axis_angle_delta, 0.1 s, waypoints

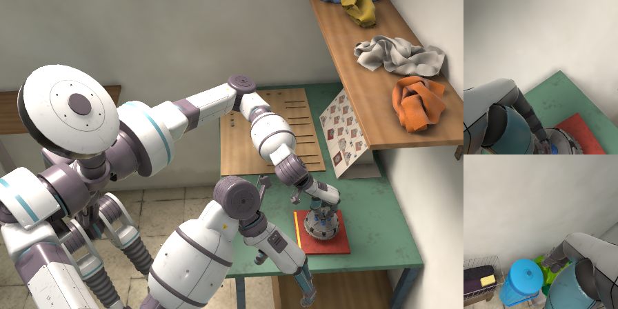R 687 100 458, 0 1 -100, 100 0 0, 119, tips 21 -14 152, 30 130 154, 6 130 155. L 556 548 139, 4 4 -100, -74 -67 -6, 0, tips 22 -45 153, 25 -70 155, 8 -56 78. Base. Camera 959 -336 1351, -50 52 -69, 75 66 -4

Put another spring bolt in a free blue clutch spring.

right position: 0.0 0.0 0.0; rotation: -0.90 0.04 -0.44 0.3; thumb: 0.0 0.0 0.0
left position: -0.1 0.1 -0.3; rotation: 0.86 0.12 -0.50 0.6; gripper: 0.0; thumb: 0.2 -0.9 -0.2; index: 0.1 0.9 -0.3; middle: 0.0 0.0 0.1
base: 0.0 0.0 0.0
